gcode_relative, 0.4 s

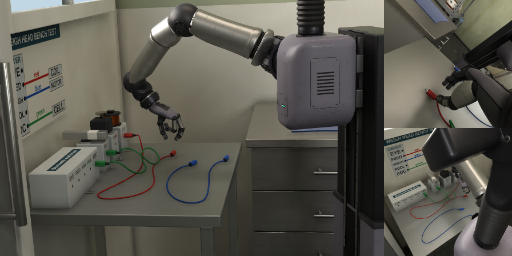R 347 -428 943, -4 -8 -100, -91 42 0, 22, tips 13 22 104, 20 57 105, 5 58 105, -8 34 55. Base. Camera 571 1466 1418, -15 -96 -23, -99 16 -5

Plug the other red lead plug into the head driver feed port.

G91 G1 X-0.6 Y0.6 Z-36.1 A-0.4 B0.3 C1.9 S22.9
M100 (thumb) -0.3 -7.8 2.7
M100 (index) 0.5 3.9 1.8
M100 (middle) 0.0 2.2 1.8
M100 (ring) 0.0 -0.3 1.3
